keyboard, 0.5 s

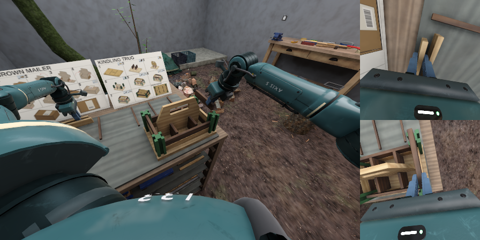R 136 307 450, -23 89 40, 87 0 49, 11. L -558 452 489, 0 100 0, 49 0 -87, 14. Base. Head 29 43. Camera 489, 0 68 73, 100 0 0

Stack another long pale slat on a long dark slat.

R> f10 s1 i1 x11 L> f1
